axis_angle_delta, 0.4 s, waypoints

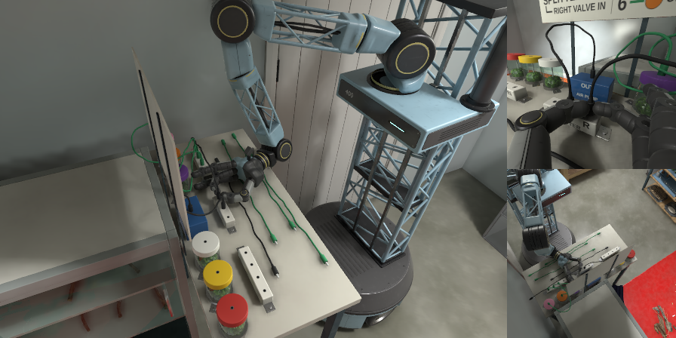R 645 -40 898, 94 33 -8, 33 -94 0, 4, tips 0 -16 158, 30 95 177, 0 12 161, -30 99 175. Camera 910 665 1678, -36 -65 -67, -88 47 1

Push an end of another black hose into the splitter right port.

position: -0.3 -0.1 -1.2; rotation: -0.17 0.99 0.02 0.3; gripper: 0.0; thumb: 0.0 1.7 -1.1; middle: 0.0 -2.8 -2.0
